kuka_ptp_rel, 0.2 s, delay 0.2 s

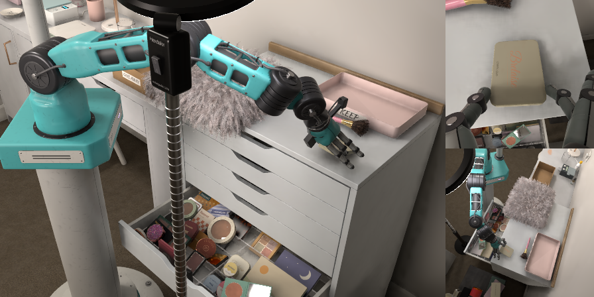R joints 21 67 53 -37 36 58, 729 -105 489, 43 36 -83, 64 -77 0, 63, tips 0 -42 122, 19 78 115, 0 36 123, -19 77 116. Camera 442 -1106 1193, 1 82 -58, 100 -1 0

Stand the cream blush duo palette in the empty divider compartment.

PTP_REL {A1 -0.63, A2 0.71, A3 -6.91, A4 -2.92, A5 5.08, A6 5.42}
GRIP(47.9)
